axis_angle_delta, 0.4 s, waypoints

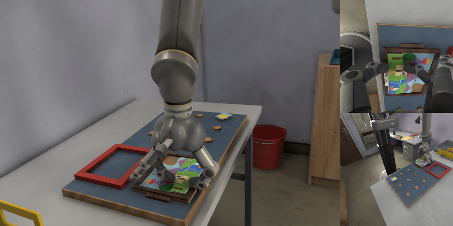R 396 344 801, 5 -1 -100, 97 22 4, 34, tips 0 -30 158, 30 116 165, 0 27 160, -30 117 164. Base. Camera 37 768 1182, 62 -70 -35, -77 -63 -9

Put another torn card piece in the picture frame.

position: 0.0 0.0 0.0; gripper: 4.1; thumb: 0.0 -0.3 0.0; index: 0.0 0.2 -0.1; middle: 0.0 0.4 0.0; ring: 0.0 0.2 -0.2
base: 0.0 0.0 0.0
